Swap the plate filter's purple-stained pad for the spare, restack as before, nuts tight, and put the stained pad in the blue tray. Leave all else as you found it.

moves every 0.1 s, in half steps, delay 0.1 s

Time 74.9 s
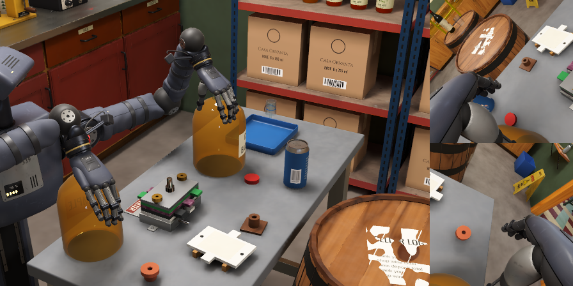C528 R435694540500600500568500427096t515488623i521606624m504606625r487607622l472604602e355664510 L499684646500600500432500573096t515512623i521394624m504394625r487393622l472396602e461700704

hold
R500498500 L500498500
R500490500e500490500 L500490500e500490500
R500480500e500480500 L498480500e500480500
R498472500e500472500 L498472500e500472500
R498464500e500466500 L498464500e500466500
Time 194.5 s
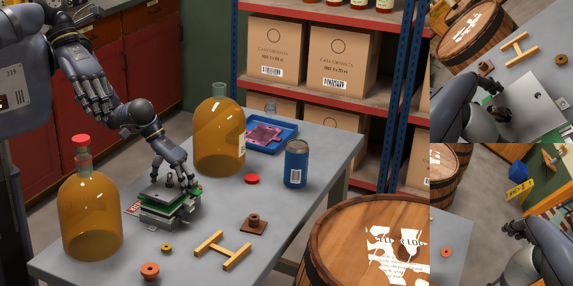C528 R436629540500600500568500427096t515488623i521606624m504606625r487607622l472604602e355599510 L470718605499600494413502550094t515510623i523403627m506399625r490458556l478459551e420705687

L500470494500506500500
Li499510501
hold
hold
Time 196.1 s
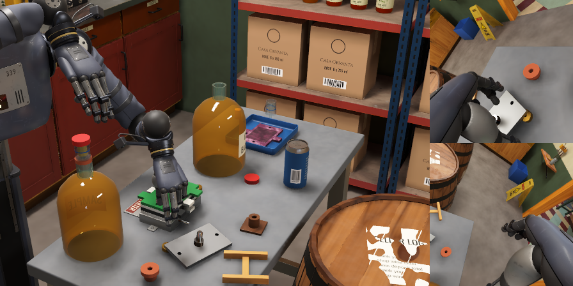C528 R435629540500600500568500427096t515488623i521606624m504606625r487607622l472604602e355599510 L469715564499600499466500594068t515497625i523404627m506424625r490460565l479461559e446702658

L499580488500532498500t500491499i500510499
L498572496500526500500t500489500i500512500m500501500
L498544500500516500500t500488500i500512500
Lt500499500i500504500m500501499
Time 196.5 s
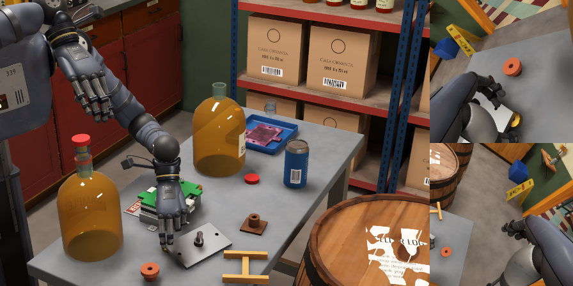C528 R435629540500600500568500427096t515488623i521606624m504606625r487607622l472604602e355599510 L469730561500600500486500599054t515489624i523415625m506427626r490460566l478461560e446702658

L500500500t500495499i500502500m500504499r500500499l501500499
Lt500498500i500503500m500500501r500499500l501500500
Lt500496500i500505500m500499501r500500501
Li500505500r500500501
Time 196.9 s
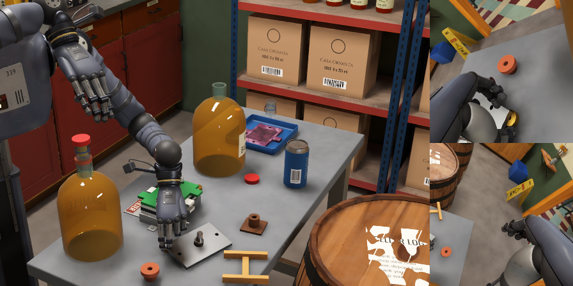C528 R435629540500600500568500427096t515488623i521606624m504606625r487607622l472604602e355599510 L469733561500600500491500600040t515481624i523423625m506430625r490460566l479461559e446702659

Lt500496500i500501500m500501499r500500499
L500490500t500501501i500496501m500498500r500500499
L498478500t500515502i501483502m500484502
L500464500500496500500t500530500i501473500m500470501
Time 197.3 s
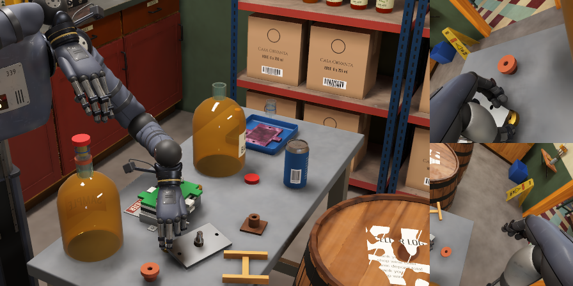C528 R436629540500600500568500427096t515488623i521606624m504606625r487607622l472604602e355599510 L469733561500600500491500600036t515478624i523425626m506429625r490460566l479461560e446702659

L504456500502488500500t500529498i500475498m500471499
L518458501504478500500m500482498
L532470502508470502500
L548484503508464503500
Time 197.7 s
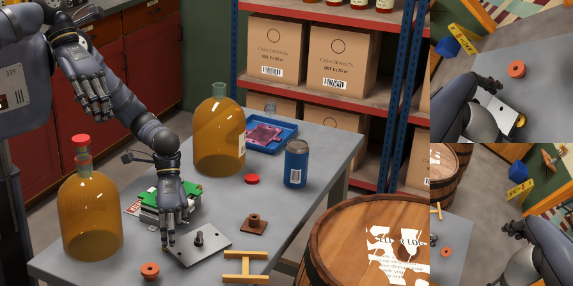C528 R435629540500600500568500427096t515488623i521606624m504606625r487607622l472604602e355599510 L471724561500600501482499598096t515509624i524396625m506396626r490460566l479461560e448701657

L560496504508462503500
L564508504508462503500
L560516504508462503500
L550524503508462503500
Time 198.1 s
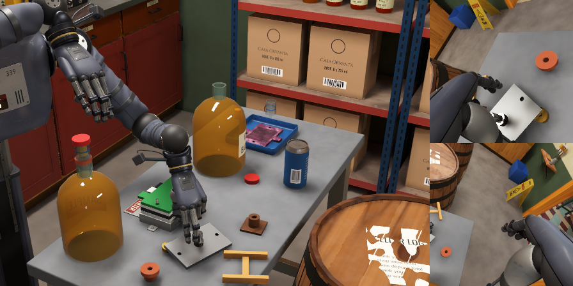C528 R435629540500600500568500427096t515488623i521606624m504606625r487607622l472604602e355599510 L482723562496600507457492590096t515511623i524395625m506395625r490460566l479461560e450699652

L536534502506464504500
L520530501504474502500
L506516502
hold
